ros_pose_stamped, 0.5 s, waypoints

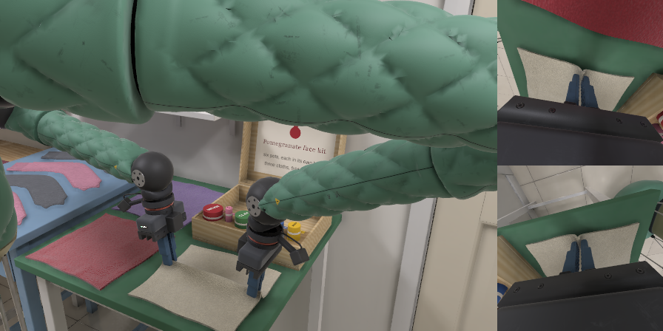R 508 -294 793, 0 15 -99, -100 -1 0, 6. L 511 -76 794, 0 -14 -99, 100 1 0, 6. Base. Camera -117 -612 1337, 82 44 -37, 47 -88 1
right_pose: {position: {x: 0.5080, y: -0.2943, z: 0.7934}, orientation: {x: -0.708, y: 0.702, z: 0.050, w: 0.053}}
right_gripper: {position: 0.0059}
left_pose: {position: {x: 0.5115, y: -0.0765, z: 0.7938}, orientation: {x: 0.702, y: 0.709, z: -0.048, w: 0.049}}
left_gripper: {position: 0.0061}
base: {forward: 0.0000, left: 0.0000, turn_left: 0.000}

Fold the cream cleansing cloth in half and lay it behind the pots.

right_pose: {position: {x: 0.5076, y: -0.2948, z: 0.8633}, orientation: {x: -0.708, y: 0.702, z: 0.050, w: 0.053}}
right_gripper: {position: 0.0072}
left_pose: {position: {x: 0.5106, y: -0.0763, z: 0.8625}, orientation: {x: 0.702, y: 0.709, z: -0.047, w: 0.049}}
left_gripper: {position: 0.0075}
base: {forward: -0.0001, left: 0.0000, turn_left: 0.000}
